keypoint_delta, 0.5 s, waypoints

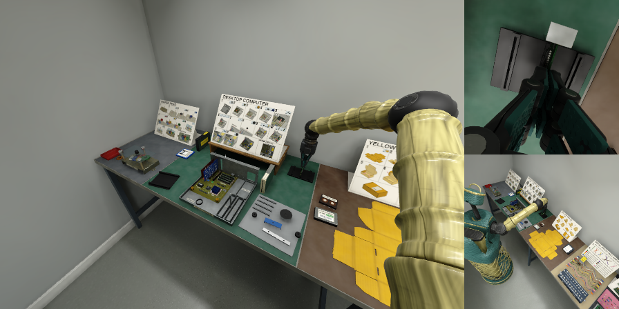R 433 635 814, 2 100 -1, 87 -3 -49, 1. Base. Head -10 35. Camera 727, 0 58 82, 100 0 0

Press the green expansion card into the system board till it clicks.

R478302495499499502491500506 B500500500 E501500
